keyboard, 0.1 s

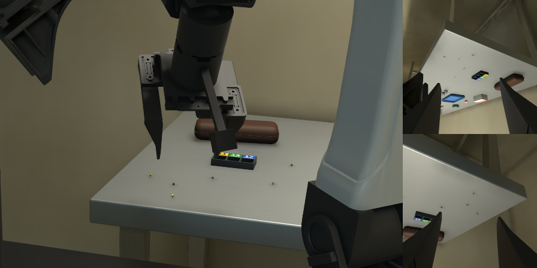R -5 246 805, -12 82 56, -98 0 -20, 71. L -209 168 872, 57 79 22, -41 4 91, 75. Camera 332, 1 27 96, 100 -5 0

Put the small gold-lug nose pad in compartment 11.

R> a2 f4 w4 x42
